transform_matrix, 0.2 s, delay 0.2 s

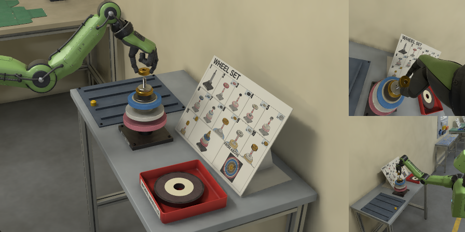R 640 -488 250, 0 0 -100, 68 -73 0, 20, tips 15 22 124, 15 69 125, 6 45 63, -10 43 56. Base. Camera -304 -1609 930, 60 62 -50, 73 -69 2
matrix: 0.729 0.684 -0.002 0.640 0.684 -0.729 0.003 -0.488 0.001 -0.003 -1.000 0.250; gripper: 0.020; thumb: 0.015 0.022 0.124; index: 0.015 0.069 0.125; middle: 0.006 0.045 0.063; ring: -0.010 0.043 0.056
base: 0.000 0.000 0.000

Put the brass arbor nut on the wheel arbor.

matrix: 0.735 0.678 0.008 0.640 0.678 -0.735 -0.007 -0.488 0.001 0.010 -1.000 0.239; gripper: 0.005; thumb: 0.015 0.034 0.121; index: 0.016 0.056 0.122; middle: 0.006 0.044 0.063; ring: -0.010 0.042 0.056
